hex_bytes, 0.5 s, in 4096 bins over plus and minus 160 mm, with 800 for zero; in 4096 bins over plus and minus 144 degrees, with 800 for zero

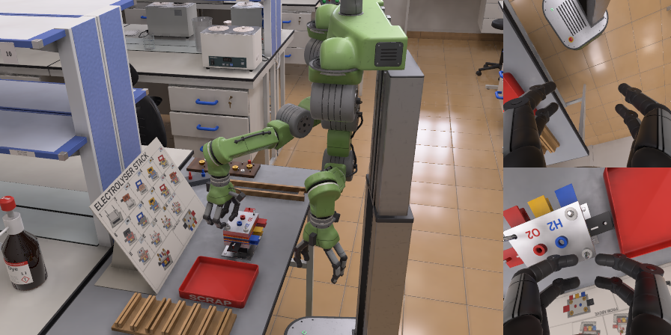R -125 966 1422, 0 100 0, -56 0 -83, 21, tips 18 -19 131, 18 19 131, -18 18 130, -18 -19 130. L 154 946 1161, 0 100 0, 79 0 -62, 93, tips 18 54 147, 18 -54 147, -18 -55 146, -18 55 147. Base. Camera 1076, -2 48 88, 100 4 0

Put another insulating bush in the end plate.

4DD4847138448088FDD49800800800800800800800800800800800800800800800800800800436800800800800800800800800800800800800800800800
